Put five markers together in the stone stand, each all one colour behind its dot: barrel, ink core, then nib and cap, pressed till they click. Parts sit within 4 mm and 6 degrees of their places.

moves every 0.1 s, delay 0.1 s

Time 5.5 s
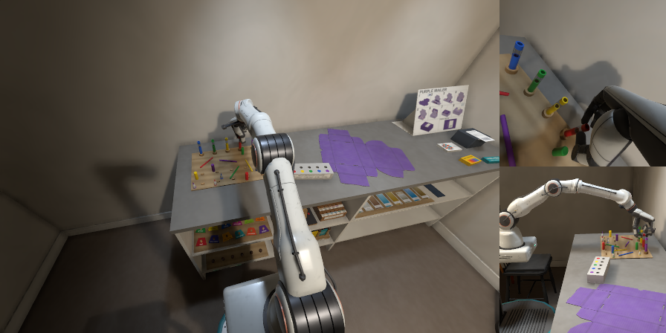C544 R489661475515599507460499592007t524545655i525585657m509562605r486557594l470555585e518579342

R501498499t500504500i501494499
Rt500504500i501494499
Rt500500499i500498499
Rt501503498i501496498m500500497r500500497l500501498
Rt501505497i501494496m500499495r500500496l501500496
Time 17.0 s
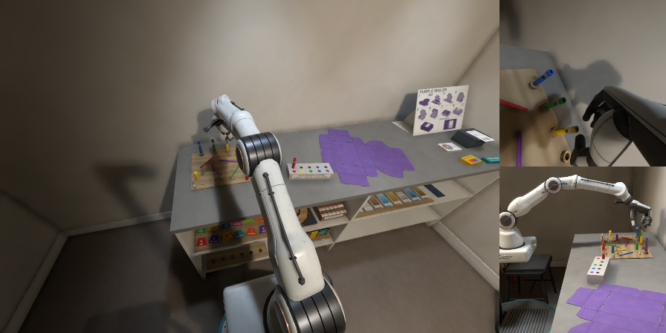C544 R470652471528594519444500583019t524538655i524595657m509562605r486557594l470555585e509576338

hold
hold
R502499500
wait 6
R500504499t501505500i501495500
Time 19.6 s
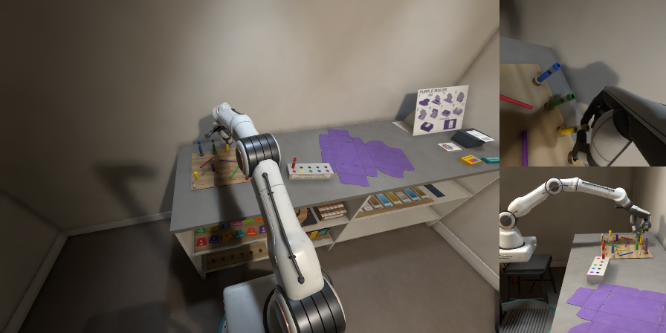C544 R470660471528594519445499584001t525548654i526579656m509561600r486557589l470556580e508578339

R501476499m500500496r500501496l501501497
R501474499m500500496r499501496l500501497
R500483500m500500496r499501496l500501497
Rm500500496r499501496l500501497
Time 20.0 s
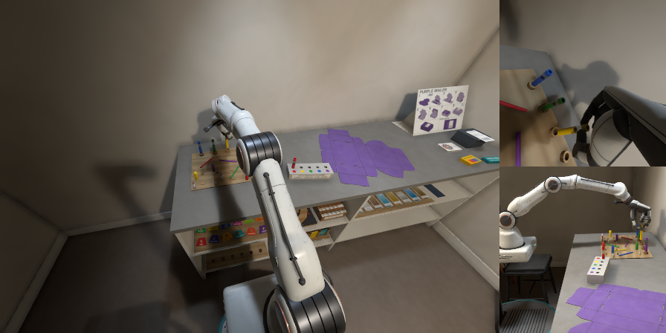C544 R470651472528594519445499584001t525548654i526579656m509562594r486558584l470557576e509576337

R501500499
Ri501494498m500502498r500502498l500501498
R503498498
R511497494
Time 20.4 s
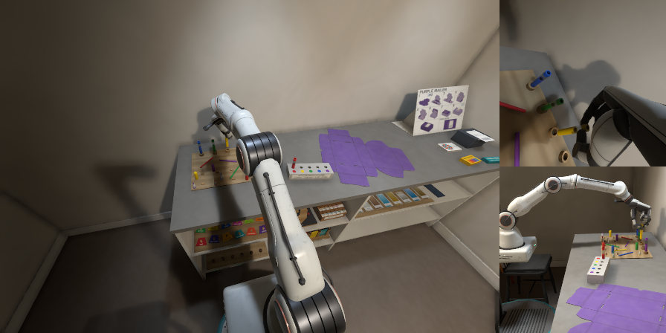C544 R470650471528594519445499584001t525548654i526579657m509563590r486559581l469558573e509576337

R521493490500499500500m500501499r499502498l500501499
R533488485
R542487481500499500500
R548486479500498501500
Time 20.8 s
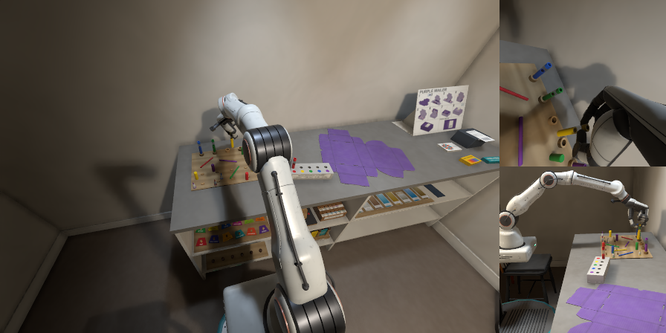C544 R480647467528594520444499583002t525548654i526579657m509564589r485561579l469560572e513568333

R548486478499498501500
R548486478499498500500
R547486479499498500500
R547486479499498500500
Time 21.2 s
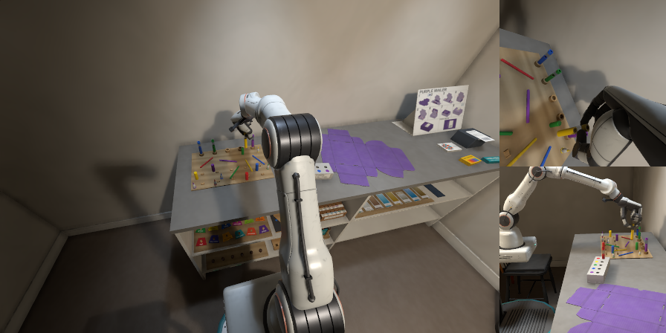C544 R500642458527594522441498581002t525548654i526579657m509564589r485561579l468560572e523555323

R547486478499498500500
R547486478499498500500
R547486479499498500500
R547486479499498500500
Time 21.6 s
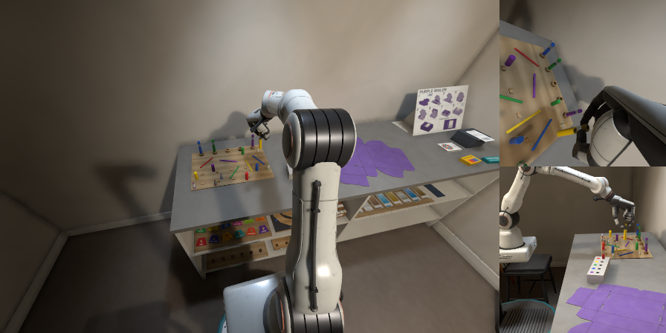C544 R520636449526594523439497579002t525548654i526579657m509564589r485561579l468560572e531548313

R546486479499497500500
R548486479499497500500
R548486479499498501500
R547487479499498501500
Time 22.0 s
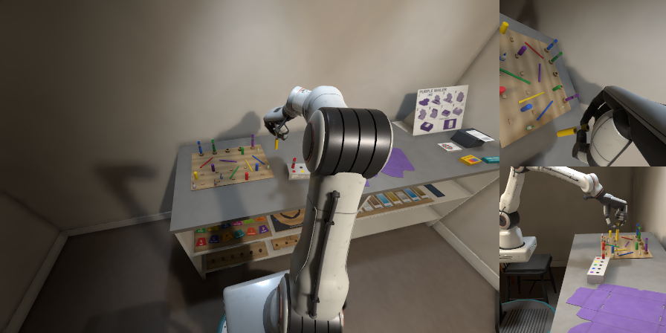C544 R540630440524594524436497576002t525548654i526579657m509564589r485561579l468560572e537543304

R547487479499498500500
R545494479499498500500
R544501479499498500500
R538513482499498500500
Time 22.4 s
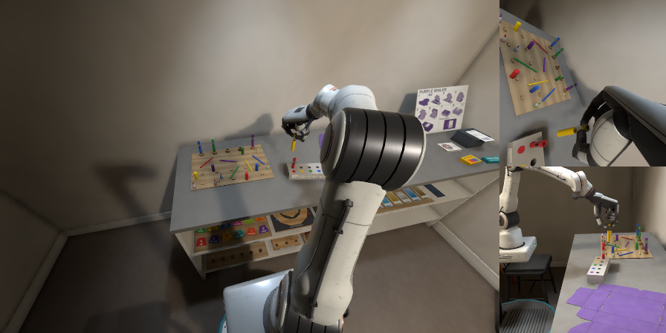C544 R560627431523594526433496574002t525548654i526579657m509564589r485561579l468560572e542541298

R532524486
R521533490500499500500
R512535494
R506532496
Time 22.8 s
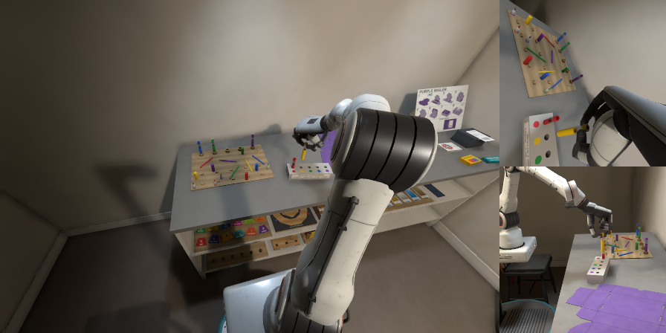C544 R572638426522594526432496573002t525548654i526579657m509564589r485561579l468560572e546542299

R502525498
R500514499
hold
R499500499500499500500
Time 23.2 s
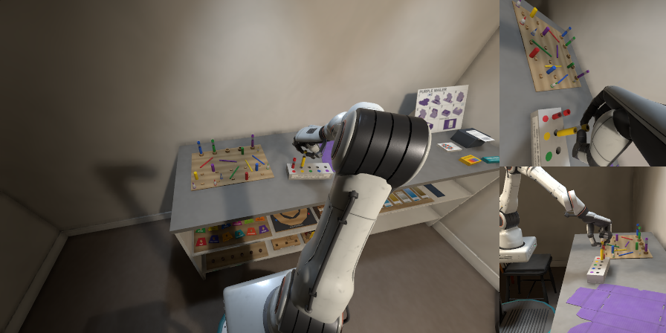C544 R573648426522594526432496573002t525548654i526579657m509564589r485561579l468560572e548543302

hold
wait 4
R499499498
hold
hold
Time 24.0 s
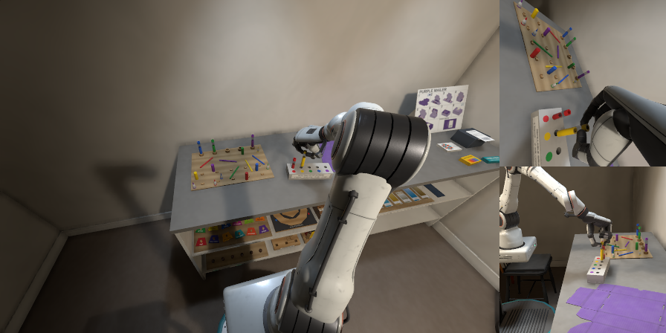C544 R572648426522594526431496572002t525548654i526579657m509564589r485561579l468560572e548544302

hold
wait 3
R499502499502500501500
R499504499503500501500
R500506498
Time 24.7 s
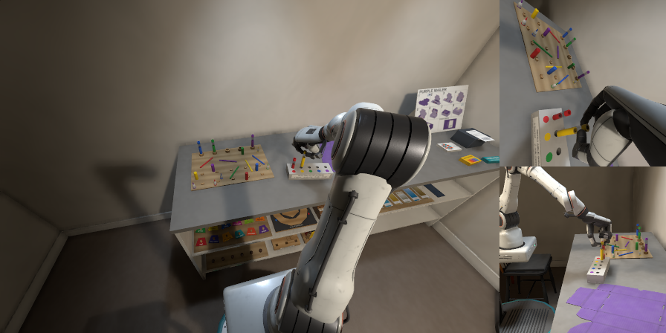C544 R572648426521594527431495572002t525548654i526579657m509564589r485561579l468560572e548544302

R500505498
R500507499t501505499i501494496
R500507499
hold
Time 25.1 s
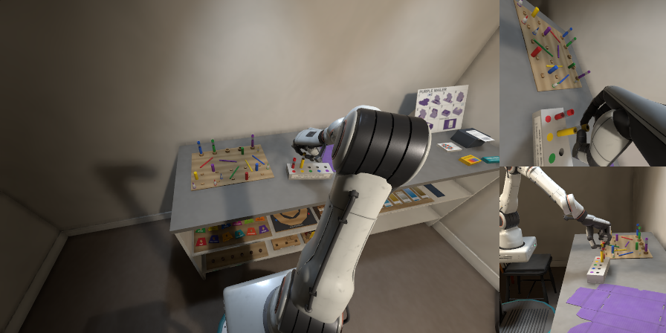C544 R572651426521594528431493572002t525548654i526579657m509564589r485561579l468560572e549544303

R499500499
hold
hold
R500507499
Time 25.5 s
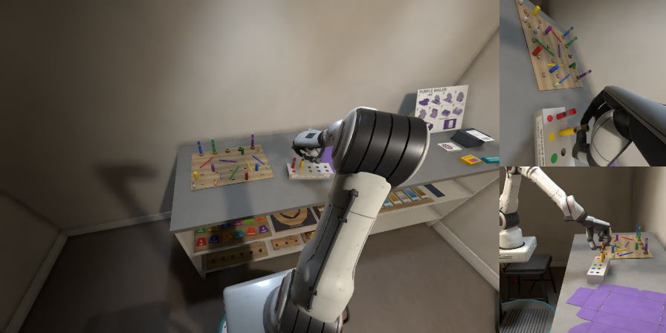C544 R572652426521594528431494572002t525548654i526579656m509564589r485561579l468560572e549544303

R500515499
R500517499
R500512499
hold
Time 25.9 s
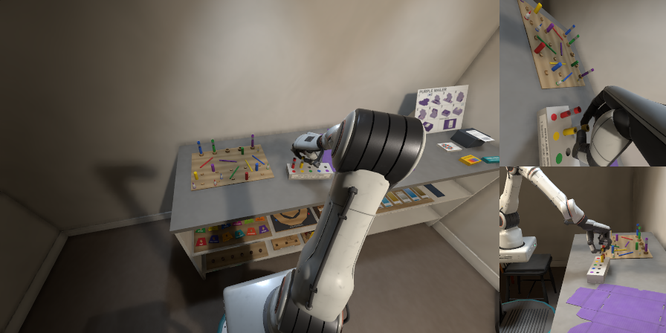C544 R572657426521594528431494572002t525548654i526579656m509564589r485561579l468560572e550545305

R500501499
hold
hold
R499498499501499500500t501504499i501496498
R499498499501498500500t500501499i500499499
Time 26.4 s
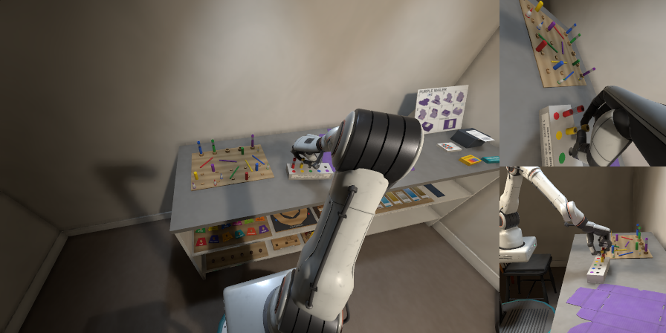C544 R572659426521594528431494572002t525548654i526579656m509564589r485561579l468560572e550546306

R500499499t500499500i500501500
Rt500498500i500501500
Rt500498500i500502500
Rt500497500i500502499
